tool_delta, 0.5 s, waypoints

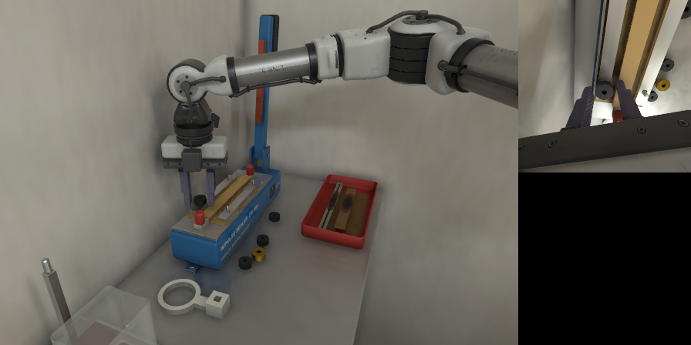R -116 331 580, 0 100 0, 100 0 -2, 34. Base. Camera 428, 0 43 90, 100 0 0

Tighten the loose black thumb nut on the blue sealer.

R501500499500500502480 B500500500
